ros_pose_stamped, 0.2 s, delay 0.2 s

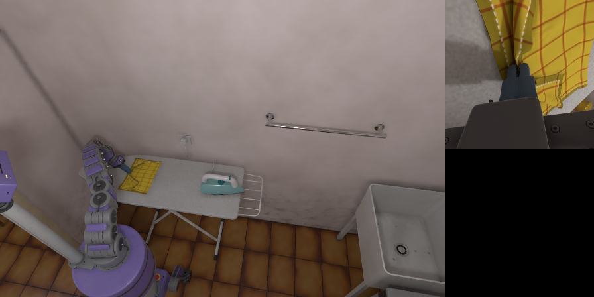R 600 206 901, -4 -57 -82, -6 -82 57, 2. Base. Camera -303 -653 2419, 61 14 -78, 18 -98 -3
pose: {position: {x: 0.6000, y: 0.2064, z: 0.9012}, orientation: {x: 0.953, y: -0.033, z: -0.008, w: 0.299}}
gripper: {position: 0.0023}
base: {forward: 0.0000, left: 0.0000, turn_left: 0.000}

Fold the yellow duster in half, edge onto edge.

pose: {position: {x: 0.6001, y: 0.2066, z: 0.9013}, orientation: {x: 0.953, y: -0.033, z: -0.008, w: 0.300}}
gripper: {position: 0.0173}
base: {forward: 0.0000, left: -0.0001, turn_left: 0.000}
